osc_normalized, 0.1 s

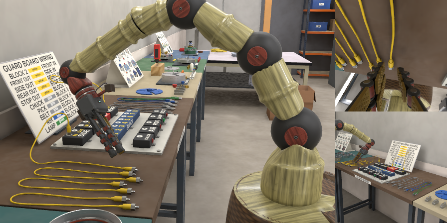R 489 -221 924, -43 49 -76, -47 -84 -28, 25. Base. Camera 573 812 1322, -22 -94 -27, -97 22 1

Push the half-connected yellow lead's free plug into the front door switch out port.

[-0.045, 0.041, -0.038, 0.000, -0.001, -0.023, 0.63, 0.000, 0.000, 0.000]
